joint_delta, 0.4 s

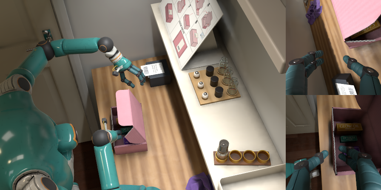R joints 42 19 -52 119 34 -84 91, 338 93 89, 25 51 -83, 96 -25 13, 25, tips 0 -22 145, 12 21 147, -12 20 147. L joints 43 66 -25 101 90 -64 -11, 531 250 204, 39 -53 -75, -61 47 -64, 49, tips 0 34 146, 12 -33 146, -12 -32 147. Torso joints 481. Base. Camera 218 -876 1595, 18 59 -79, 93 -36 -6

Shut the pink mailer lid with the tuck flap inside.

R495484516412561551459491t500505500i500496500m500495499 L500500500500500500500499t500500500i500500500m500500500 B500500500
